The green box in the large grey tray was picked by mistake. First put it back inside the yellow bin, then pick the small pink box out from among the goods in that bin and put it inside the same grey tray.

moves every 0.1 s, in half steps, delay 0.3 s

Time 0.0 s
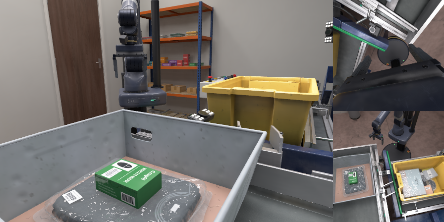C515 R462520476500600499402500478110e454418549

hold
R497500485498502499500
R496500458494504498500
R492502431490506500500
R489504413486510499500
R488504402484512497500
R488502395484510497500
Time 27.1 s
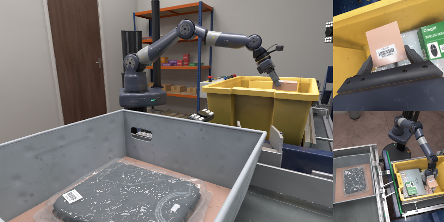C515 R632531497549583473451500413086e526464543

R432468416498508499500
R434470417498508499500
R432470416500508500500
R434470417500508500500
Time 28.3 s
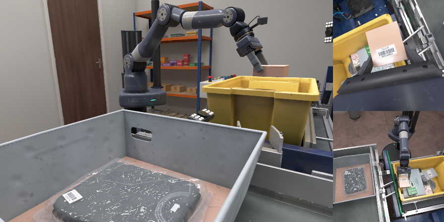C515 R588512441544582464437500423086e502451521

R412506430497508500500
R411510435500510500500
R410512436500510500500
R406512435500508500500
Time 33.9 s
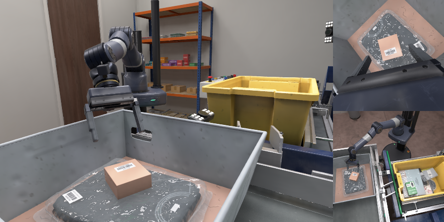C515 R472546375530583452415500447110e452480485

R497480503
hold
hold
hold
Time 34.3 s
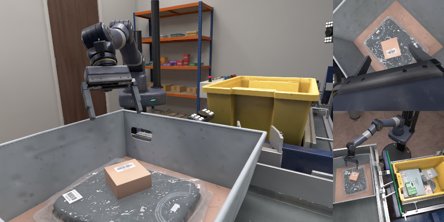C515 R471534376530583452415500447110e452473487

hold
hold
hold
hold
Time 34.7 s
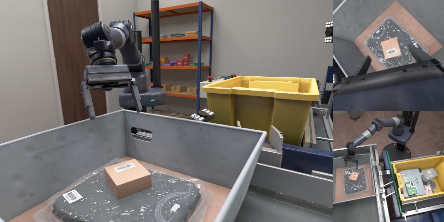C515 R471534376530583452415500447110e452473487

hold
hold
hold
hold
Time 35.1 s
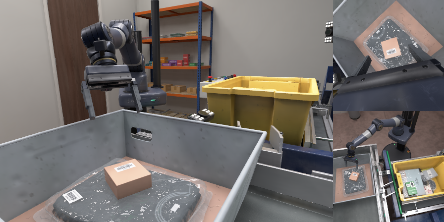C515 R471534376530583452415500447110e452473487

done
